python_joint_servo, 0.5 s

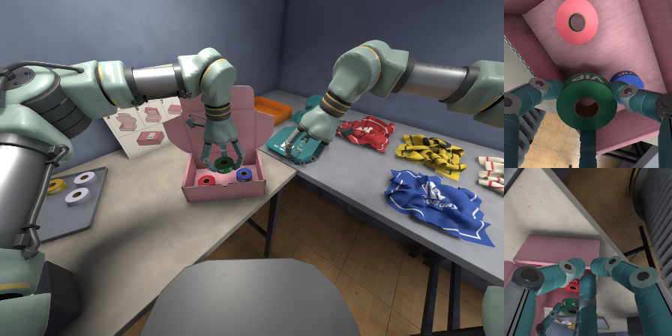R joints 115 43 -99 105 -89 87 57, 481 -133 996, 6 35 -93, -93 37 8, 8, tips 0 -12 147, 10 6 147, -11 6 147. L joints 110 21 -96 92 -108 111 41, 498 71 964, 0 1 -100, 99 13 0, 50, tips 0 32 147, 30 -17 147, -28 -16 146. Torso joints 250. Base. Camera 110 -3 1292, 74 -2 -67, -2 -100 0
right.servo_j([2.010, 0.750, -1.728, 1.831, -1.553, 1.525, 1.000])
right.gripper.move(0.008)
right.move_thumb(0.000, -0.012, 0.147)
right.move_index(0.010, 0.006, 0.147)
right.move_middle(-0.011, 0.006, 0.147)
left.servo_j([1.914, 0.372, -1.673, 1.611, -1.887, 1.942, 0.719])
left.gripper.move(0.050)
left.move_thumb(0.000, 0.032, 0.147)
left.move_index(0.030, -0.017, 0.147)
left.move_middle(-0.028, -0.016, 0.146)
torso.move(0.250)
base.move(0.000, 0.000, 0.000)

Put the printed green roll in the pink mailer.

right.servo_j([2.010, 0.751, -1.728, 1.832, -1.552, 1.524, 1.001])
right.move_thumb(0.000, -0.013, 0.147)
left.servo_j([1.753, 0.340, -1.698, 1.654, -1.970, 1.804, 0.814])
left.gripper.move(0.035)
left.move_thumb(0.000, 0.022, 0.144)
left.move_index(0.015, -0.008, 0.142)
left.move_middle(-0.015, -0.010, 0.142)
